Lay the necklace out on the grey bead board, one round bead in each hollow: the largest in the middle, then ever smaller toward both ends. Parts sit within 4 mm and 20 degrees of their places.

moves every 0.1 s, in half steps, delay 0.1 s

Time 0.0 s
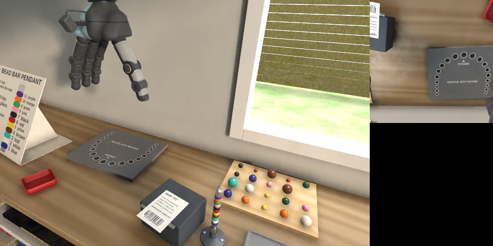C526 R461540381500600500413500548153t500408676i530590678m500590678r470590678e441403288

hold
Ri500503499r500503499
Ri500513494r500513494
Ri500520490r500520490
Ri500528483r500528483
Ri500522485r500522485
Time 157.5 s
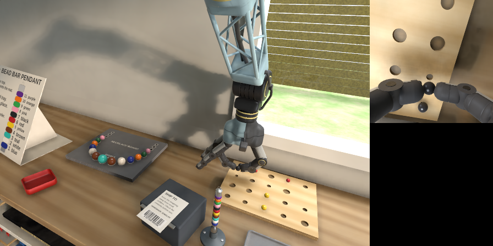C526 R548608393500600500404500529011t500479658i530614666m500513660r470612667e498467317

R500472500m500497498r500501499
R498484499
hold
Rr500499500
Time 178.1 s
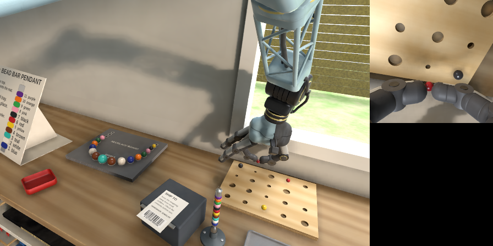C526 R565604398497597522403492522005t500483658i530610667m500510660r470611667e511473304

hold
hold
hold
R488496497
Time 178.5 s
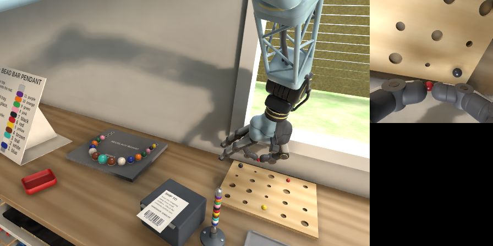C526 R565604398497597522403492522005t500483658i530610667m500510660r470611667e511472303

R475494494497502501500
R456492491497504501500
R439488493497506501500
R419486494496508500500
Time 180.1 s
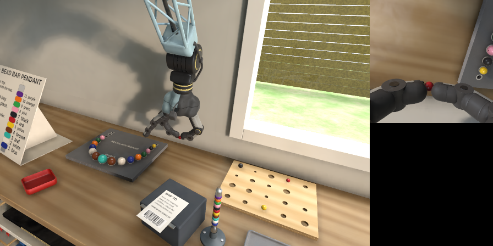C526 R502597419497599512405494530005t500483658i530610667m500510660r470611667e476452326

R421512555496500500500
R433514548497498501500
R448512538
R463508526
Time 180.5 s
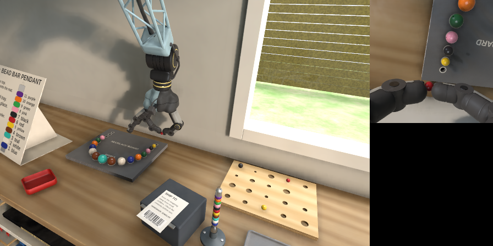C526 R484600431497600509405495529005t500483658i530610667m500510660r470611667e467458336

R473506516500500500500
R488502509
hold
hold
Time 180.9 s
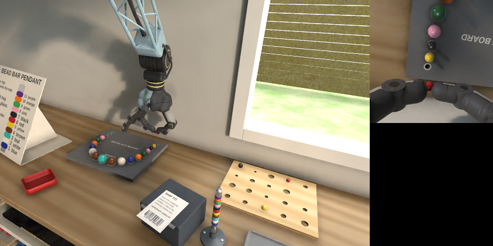C526 R479601435497600508405495529005t500483658i530610667m500510660r470611667e463460339

hold
R500512500
R500526500
R500538500
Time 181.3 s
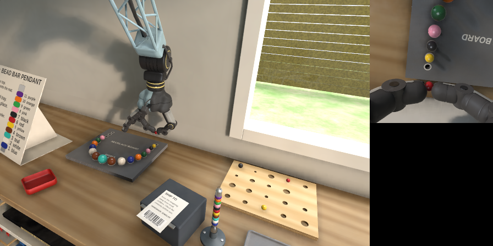C526 R479602435497600509405495529005t500483658i530610667m500510660r470611667e464461339

R500540500
R498538499
R498532499500500500500
R499524497
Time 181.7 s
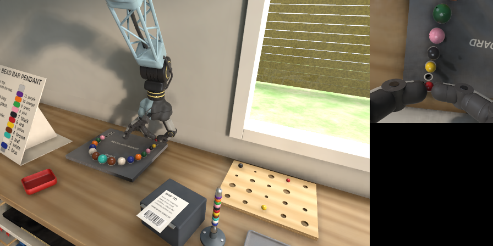C526 R479610435497600508405495529005t500483658i530610667m500510660r470611667e464466341

R500514500
R500506500
hold
hold
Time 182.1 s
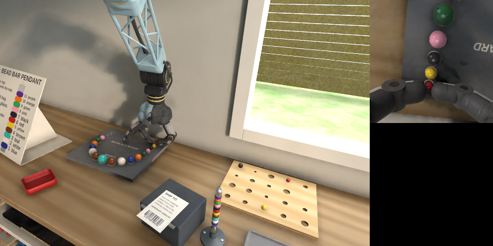C526 R479613434497600508405495529005t500483658i530610667m500510660r470611667e465468342

hold
R500500500t500501500m500498499
R500502500t500501500m500499500
Rt500499500m500501500
hold
Rt500498500m500502500
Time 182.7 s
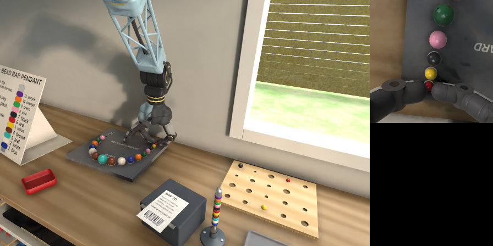C526 R479613434497600508405495529005t500482658i530610667m500510660r470611667e465468342

Rt500498500i500501499m500503500r500501499
Rt500495500i500507495m500507500r500507495
R500498500t500492500i500509494m500510500r500510493
R500490500t500489501m500512500r500510492
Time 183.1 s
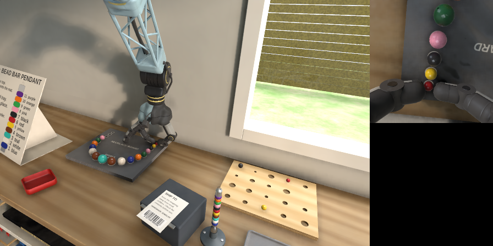C526 R479613434497600508405495529011t500480658i530612666m500514660r470613666e465468342

R501478498t500490500i500506496m500511500r500507494
R502464497i500506495
R507456493t500497500m500504500
R520454475500502500500t500499500
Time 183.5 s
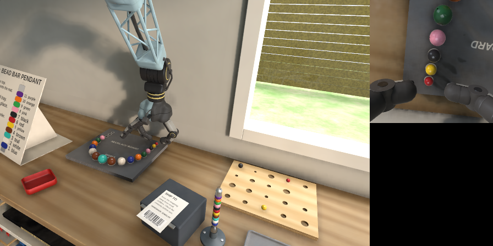C526 R479610434497600508405495529032t500470658i530621660m500526660r470623659e465465341

R540456454501504498500t500501500r500501499
R562464437503504499500t500501500
R574472433504504500500i500501500e535454451
R586482438504506500500e538464453
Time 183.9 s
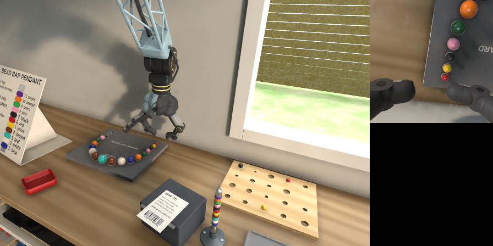C526 R487600426498599510405495531036t500469658i530624657m500528660r470624657e468455334

R592484446504506498500e545476455
R597488454504506498500e550490458
R601492462504506498500e550498461
R603498467506506499500e552508466
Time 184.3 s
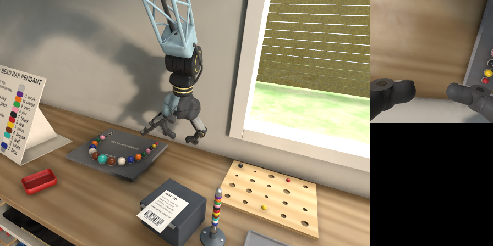C526 R506597414500599514406495535036t500469658i530625657m500528660r470625657e477450324

R605504471506504499500
R606510474504504498500
R605514478504506498500
R598516483507506497500
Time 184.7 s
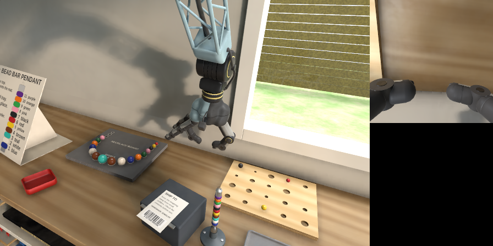C526 R527598408501599517408495538036t500469658i530625657m500528660r470625657e488453317

R591518486
R580514488504504498500
R564512492504504498500
R545508495
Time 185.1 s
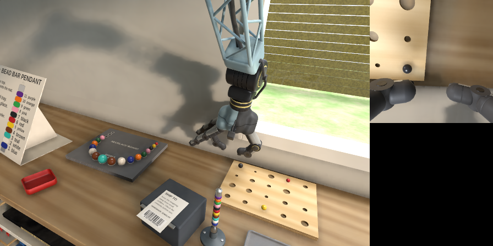C526 R547601405503598519409494541036t500469658i530625657m500528660r470625657e498461313

R531506496
R515502498
hold
hold
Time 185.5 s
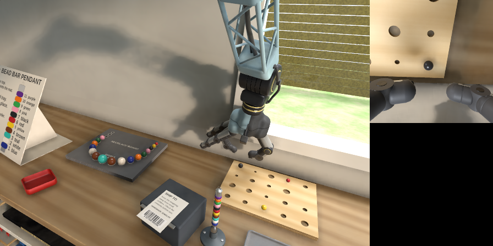C526 R554602404503598521409494541036t500469658i530625657m500528660r470625657e501464312

hold
R500514500t500502500m500498500
R500528500t500505500m500495500
R499540502m500495500
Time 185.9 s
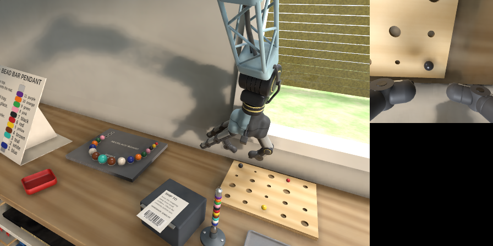C526 R554602404504598521409495541036t500469658i530625657m500528660r470625657e501465312

R501542503t500504500m500495500
R500538500t500503500m500495500
R500534500t500503500m500495500
R500522500t500503500m500495500
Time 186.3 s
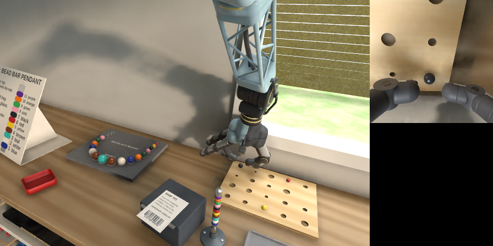C526 R554611404504598520409495541025t500474658i530625657m500522660r470625657e502470314

R500512500t500504500m500495500
Rt500504500m500495500
R500502500t500504500m500495500
Rt500504500m500495500
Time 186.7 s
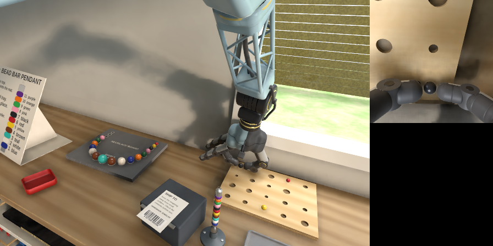C526 R554615404504598521409495541015t500478658i530625657m500516660r470625657e503473314

Rt500504500m500500499
Rt500500499m500498499
Rt500500499i500497503m500496498r500495504
Ri500495504r500493506
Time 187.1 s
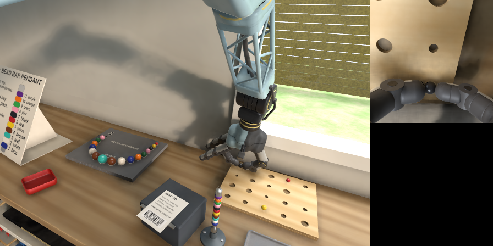C526 R554615404504598521409495541011t500481659i530625657m500515661r470625657e503473314

Rt500501499i500494505r500493506
R500496500i500495504r500493505
R500490500i500493505r500493505
R500480500
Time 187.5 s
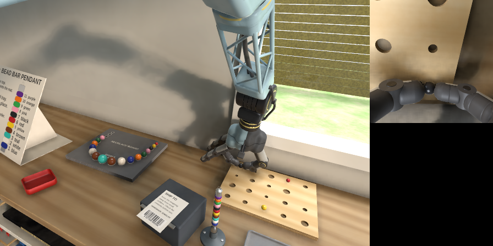C526 R554615404504598521409495541010t500480658i530619662m500513660r470617663e503473314

R500470500i500494504r500496503
R500464500
R500462500
R498466499
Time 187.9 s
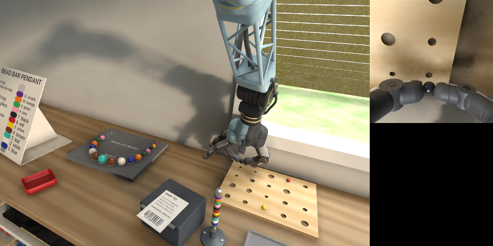C526 R554610404504598521409495541010t500480658i530613666m500513660r470612667e502469313

R499474497
R501484498
hold
hold
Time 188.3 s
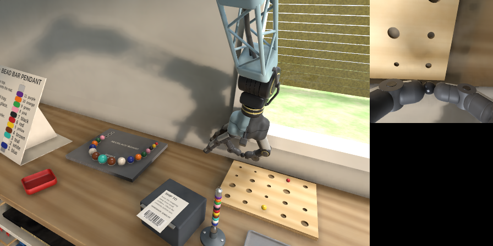C526 R554604404504598521409495541010t500480658i530612667m500513660r470611668e501465312

hold
R487498502
R474496505
R454492509498500499500
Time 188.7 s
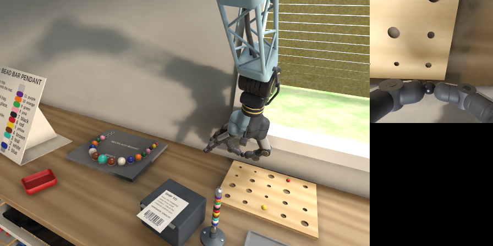C526 R554604404504598521409495541010t500480658i530612667m500513660r470610668e501465312

R439488511497500501500
R423484514494500501500
R412484516
R404484523496498500500
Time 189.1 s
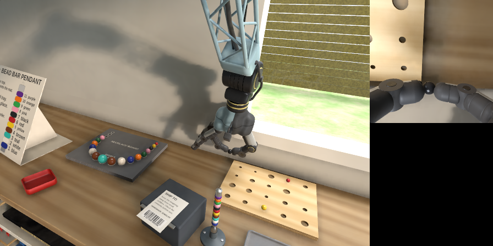C526 R541602406503598519409495542010t500480658i530612667m500513660r470610668e495459315

R398484524494498501500e437466534
R394484526494500501500e433470536
R391486529494500501500
R393486532494498501500
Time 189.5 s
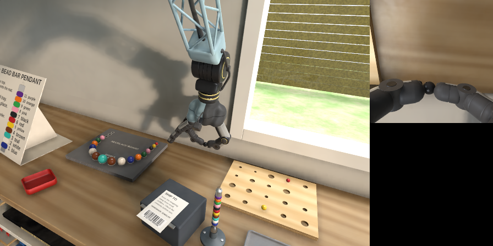C526 R523598410503599517409496541010t500480658i530612667m500513660r470610668e482452321

R394488535493498503500
R394490538493498503500
R394492538494498501500
R394496538493498500500
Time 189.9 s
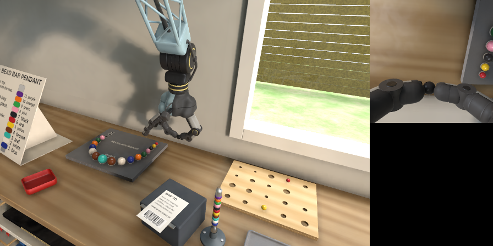C526 R498596419502599512409497541010t500480658i530612667m500513660r470610668e470449328

R393498540494498501500
R395502541494498501500
R397502542494498501500
R397506542494498501500
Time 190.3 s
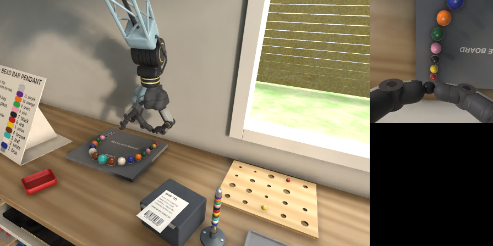C526 R476595427501600508408498539010t500480658i530612667m500513660r470610668e457450335

R395508543496498500500
R396510539496498500500e434524534
R397510542496496502500e437528534
R399514541496496502500e442534532
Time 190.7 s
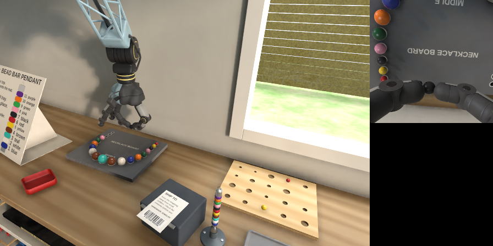C526 R454597436501600505408499538010t500480658i530612667m500513660r470610668e444454343

R406516538496498500500e448536531
R419514532497500501500e455534526
R435510526497498501500e464528520
R455508519
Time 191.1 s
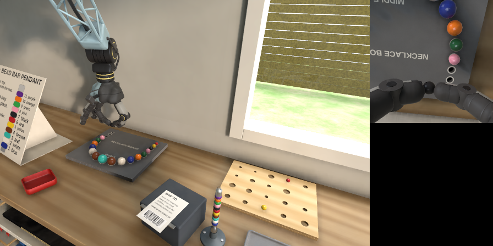C526 R437599443501600501407500537010t500480658i530612667m500513660r470610668e433461349

R471506513
R484502507
hold
hold
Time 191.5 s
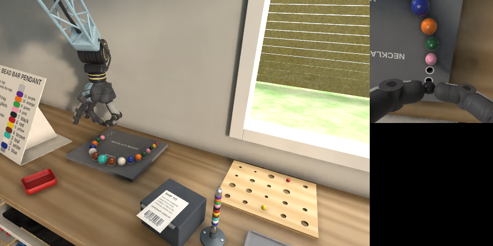C526 R427601447500600501407500536010t500480658i530612667m500513660r470610668e429465352

hold
hold
R500512500
R502524501
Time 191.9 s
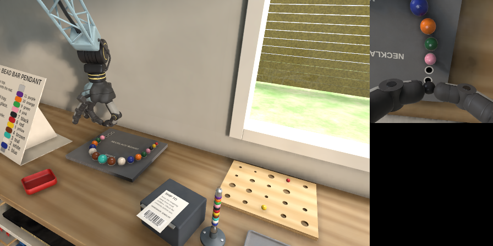C526 R427601447500600501407500536010t500480658i530612667m500513660r470610668e429465352

R502536501
R502538501
R500536500
R500532500
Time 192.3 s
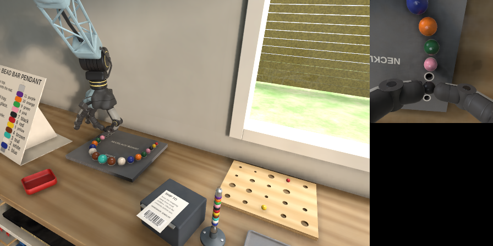C526 R428608447500600501407500536010t500480658i530612667m500513660r470610668e429469353

R500524500
R503514499
R501508498
hold
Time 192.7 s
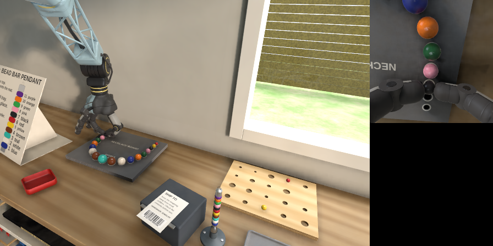C526 R428613447500600501407500536010t500480658i530612667m500513660r470610668e430473355

R500500500
hold
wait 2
Rt500501500m500498499
R500502500t500499500m500499500
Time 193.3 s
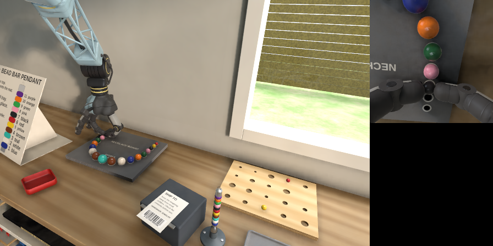C526 R428613447500600501407500536010t500480658i530612667m500513660r470610668e430473355

Rm500501500
hold
Rt500499500m500502500
Rt500498500m500502500
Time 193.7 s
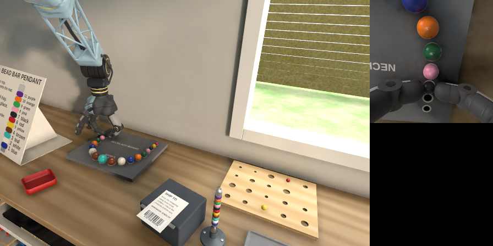C526 R428614447500600501407500536012t500479658i530612667m500514660r470610668e430473355

Rt500495500i500501499m500505500r500501499
R500498500t500492500i500507495m500510500r500507495
R500488500t500491501i500510493m500511500r500510492
R501476498t500494500i500509493r500511492
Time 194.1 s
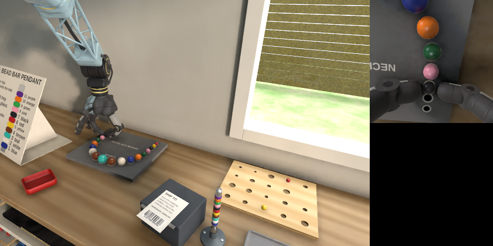C526 R428613447500600501407500536021t500475658i530613666m500519660r470612667e430473355

R505464496t500498500i500506495r500508494
R512456491i500504497
R534452479r500501499
R557456460r500501499
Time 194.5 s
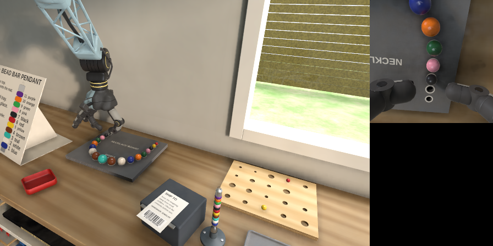C526 R429607447500600501407500536034t500470658i530623658m500527660r470624658e430468353

R578464450499500502500
R588472442r500502498
R592480439
R592482439
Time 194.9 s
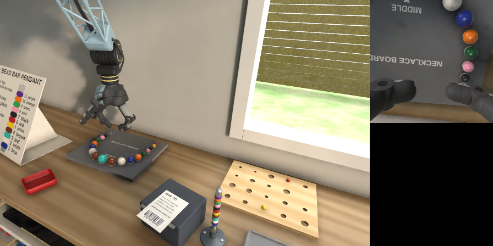C526 R441600438500600501407500536034t500470658i530624657m500527660r470623659e440457346

R593486437499500502500r500503497
R595488439
R595490439
R593490440499502502500
